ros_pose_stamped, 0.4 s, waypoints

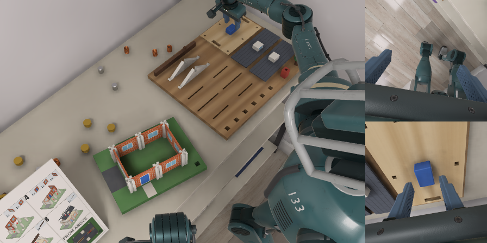R 308 -772 68, -15 -22 -96, 83 -55 0, 43. L 349 188 261, 0 0 -100, 0 -100 0, 110. Base. Camera 295 368 1114, 10 -53 -84, -98 -18 0
right_pose: {position: {x: 0.3081, y: -0.7723, z: 0.0682}, orientation: {x: 0.874, y: 0.468, z: -0.117, w: 0.062}}
right_gripper: {position: 0.0431}
left_pose: {position: {x: 0.3492, y: 0.1875, z: 0.2610}, orientation: {x: 1.000, y: 0.000, z: 0.000, w: 0.000}}
left_gripper: {position: 0.1100}
base: {forward: 0.0000, left: 0.0000, turn_left: 0.000}

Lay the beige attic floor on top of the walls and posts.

right_pose: {position: {x: 0.3081, y: -0.7716, z: 0.0419}, orientation: {x: 0.873, y: 0.469, z: -0.115, w: 0.059}}
left_pose: {position: {x: 0.3498, y: 0.1872, z: 0.2613}, orientation: {x: 1.000, y: 0.000, z: 0.000, w: 0.000}}
base: {forward: 0.0001, left: 0.0000, turn_left: 0.000}
